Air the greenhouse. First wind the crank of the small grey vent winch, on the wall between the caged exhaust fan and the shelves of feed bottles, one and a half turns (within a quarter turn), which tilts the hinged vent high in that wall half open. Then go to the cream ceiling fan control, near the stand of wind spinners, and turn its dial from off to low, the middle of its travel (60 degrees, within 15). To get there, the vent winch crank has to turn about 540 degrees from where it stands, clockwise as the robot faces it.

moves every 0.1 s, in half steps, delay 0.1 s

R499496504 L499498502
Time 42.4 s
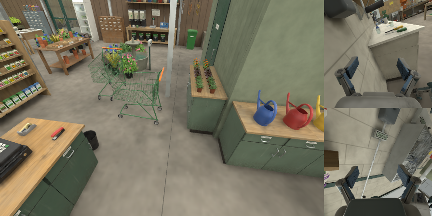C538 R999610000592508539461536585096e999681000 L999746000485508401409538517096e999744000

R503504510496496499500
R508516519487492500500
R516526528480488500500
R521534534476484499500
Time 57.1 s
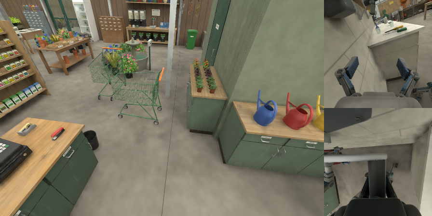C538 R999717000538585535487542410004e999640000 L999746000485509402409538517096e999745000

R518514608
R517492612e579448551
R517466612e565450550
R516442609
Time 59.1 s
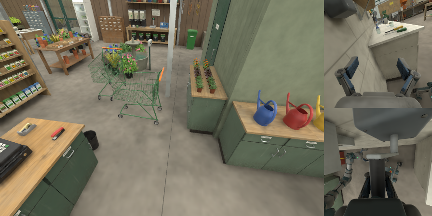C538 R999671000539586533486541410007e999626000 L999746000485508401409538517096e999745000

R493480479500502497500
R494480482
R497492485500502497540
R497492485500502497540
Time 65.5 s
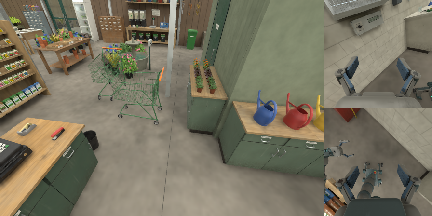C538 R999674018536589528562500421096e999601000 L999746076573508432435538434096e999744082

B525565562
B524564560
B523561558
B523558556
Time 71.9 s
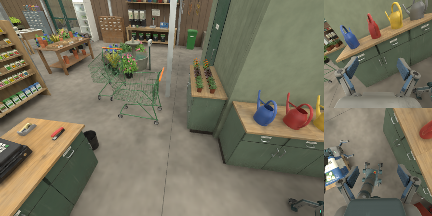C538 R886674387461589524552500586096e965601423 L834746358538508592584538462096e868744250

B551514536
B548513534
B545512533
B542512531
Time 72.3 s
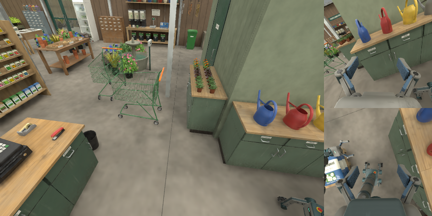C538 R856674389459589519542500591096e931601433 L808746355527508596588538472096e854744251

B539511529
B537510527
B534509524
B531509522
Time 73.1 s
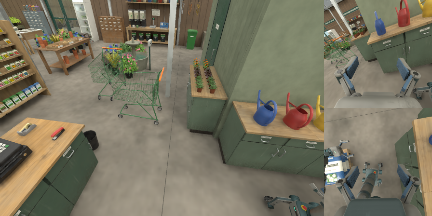C538 R814674385456589513527500596096e879601442 L772746345512508599592538486096e834744249

B515504511
B512503508
B509502506
B505502504
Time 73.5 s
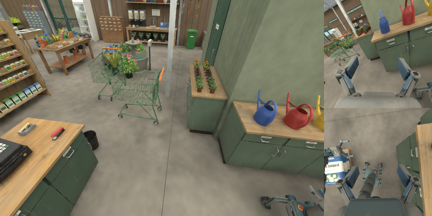C538 R806674384456589511524500597096e871601443 L766746342509508599592538489096e830744249

hold
B503500500
B507500499
B512500499
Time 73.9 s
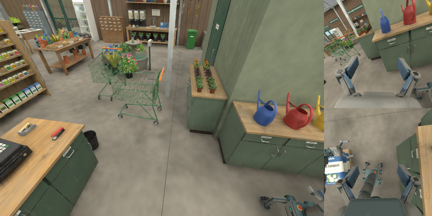C538 R805674384455589511524500597096e869601443 L764746342508508599592538489096e829744249

B517500498
B522501497
B527501497
B532501496
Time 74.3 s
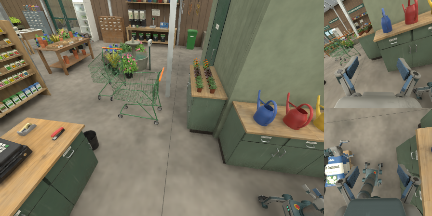C538 R797674387456589511524500597096e860601446 L756746345509508599592538489096e819744252

B536501495
B540501495
B545501495
B549501494
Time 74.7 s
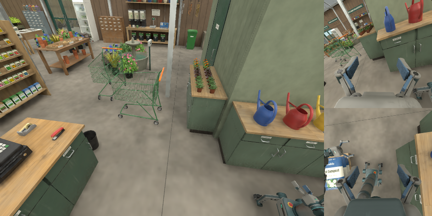C538 R782674393456589512526500597096e845601451 L741746352510508599592538487096e801744258

B553502494
B556502494
B559502493
B562501492
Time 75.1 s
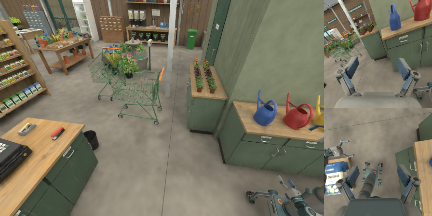C538 R760674402456589513527500596096e825601459 L719746362512508599592538486096e776744267

B565501492
B566502492
B569502492
B571502492
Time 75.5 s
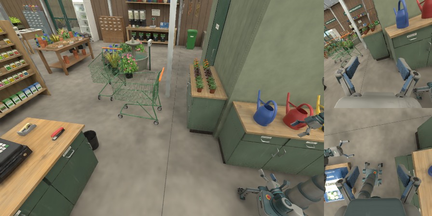C538 R735674414456589514530500595096e800601470 L692746374515508599591538483096e747744279

B572502491
B573502491
B574501491
B573501491
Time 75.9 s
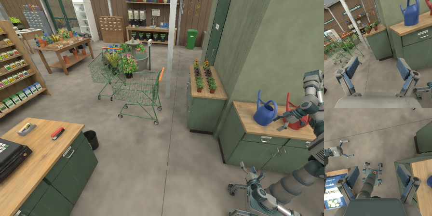C538 R706674427457589515532500595096e773601482 L663746389517508598591538481096e715744292

B574502491
B573502492
B573502492
B571502491
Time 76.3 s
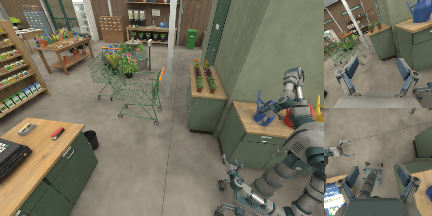C538 R678674442457589516535500594096e746601494 L633746405520508598590538478096e683744306

B570502491
B569502492
B566501492
B563501492
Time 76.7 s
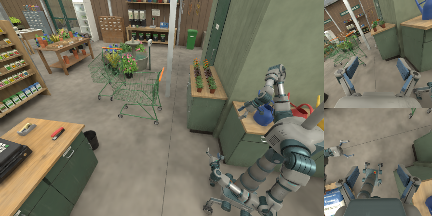C538 R652674457458589517537500593096e722601507 L606746420523508597590538476096e654744321

B561502493
B558502493
B555501493
B552501494
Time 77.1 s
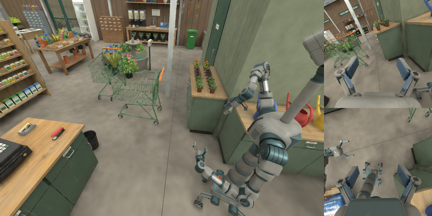C538 R632674468458589518539500592096e706601515 L586746433525508597589538474096e635744330

B546502495
B543501495
B539501495
B535501496
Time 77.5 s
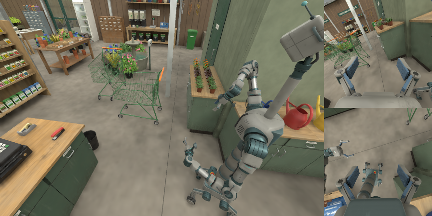C538 R613674480458589519541500591096e686601527 L565746446526508596589538473096e611744343

B530501496
B525501497
B520501498
B516500498
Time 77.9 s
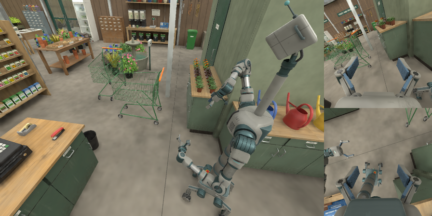C538 R603674486459589519542500591096e678601531 L555746452527508596588538472096e602744348

B511500499
B506500499
hold
hold
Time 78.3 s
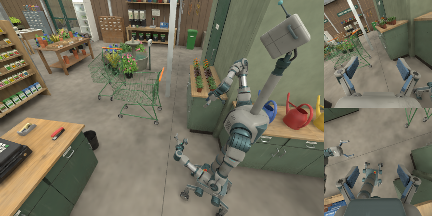C538 R599674489459589519542500591096e674601534 L551746455528508596588538471096e597744351

hold
hold
hold
hold
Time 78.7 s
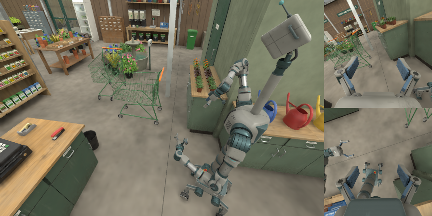C538 R599674489459589520542500591096e674601534 L551746455528508596588538471096e597744351

B502500500
B506499500
B511497501
B515496501
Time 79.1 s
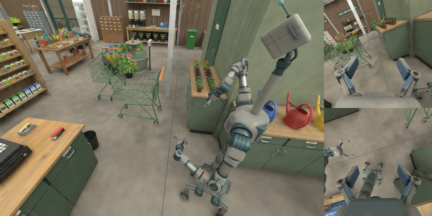C538 R598674489458589520542500591096e672601535 L550746456528508596588538471096e595744353

B518496501
B522495501
B527494501
B531493501
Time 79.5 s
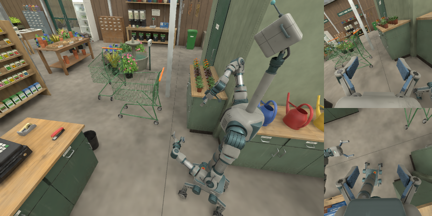C538 R591674496459589520542500591096e664601542 L543746462527508596588538472096e588744360

B535493502
B539492502
B542491502
B545490502
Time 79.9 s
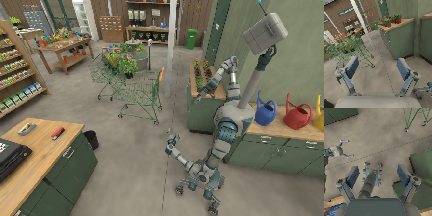C538 R580674505458589519541500591096e655601551 L533746471527508596588538472096e579744367

B548489502
B551488502
B555488503
B557488503
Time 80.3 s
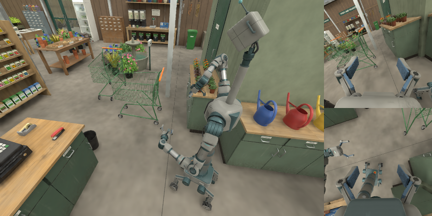C538 R564674519458589519541500591096e638601565 L517746485526508596588538473096e564744382

B560487503
B562486503
B564486503
B566486503
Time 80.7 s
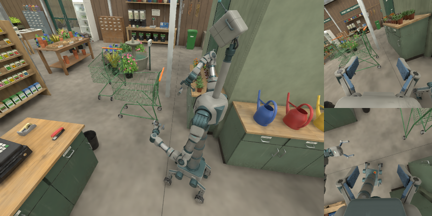C538 R541674539458589519540500592096e612601588 L494746504525508596589538474096e539744404

B568485503
B569485503
B570485503
B571485504
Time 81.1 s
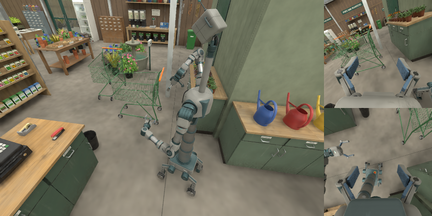C538 R517674559458589518539500592096e587601609 L470746524524508597589538474096e516744424

B572484504
B572484503
B573484503
B573484504
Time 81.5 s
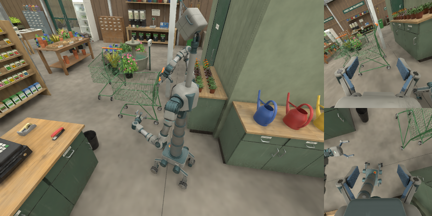C538 R491674580458589518538500592096e561601631 L445746544523508597589538475096e492744445

B573484504
B572484503
B571485503
B570485503
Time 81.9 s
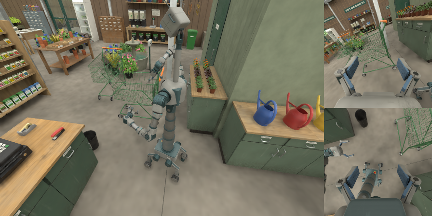C538 R466674601458589517537500593096e535601652 L420746565522508597590538476096e468744465

B569485503
B568485504
B565486504
B564486503
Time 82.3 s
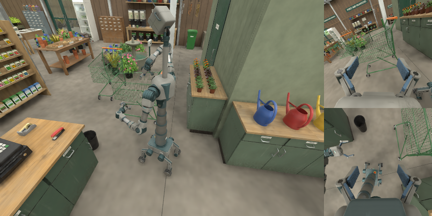C538 R441674620457589517536500593096e510601672 L396746583521508597590538477096e445744484

B563486503
B559487503
B557487502
B554488502
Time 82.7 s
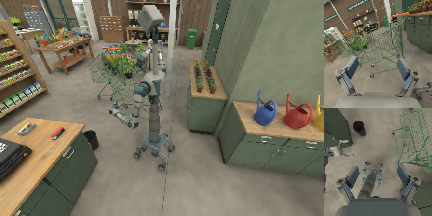C538 R419674637457589516535500594096e488601689 L374746600520508598590538478096e425744501

B551489503
B548490503
B544490502
B541491502
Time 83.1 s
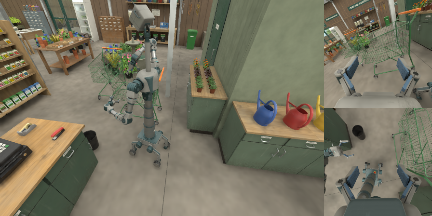C538 R403674649457589516535500594096e474601700 L358746612520508598590538479096e412744511

B538492502
B534492501
B530493501
B526494501
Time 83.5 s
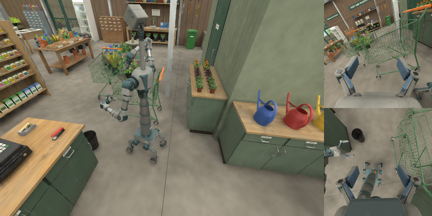C538 R387674660457589516534500594096e457601712 L343746623519508598590538479096e396744524

B522495501
B518496501
B514497501
B510498501
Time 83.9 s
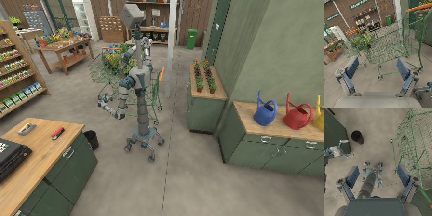C538 R381674666457589516534500594096e451601717 L336746628519508598590538479096e391744528

B505499500
B502500500
B503500500
B505500500
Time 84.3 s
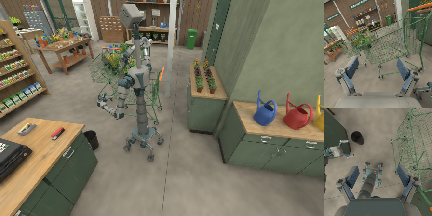C538 R378674667457589516534500594096e449601719 L334746629519508598590538480096e389744530

B509500499
B513500499
B516500499
B519500499
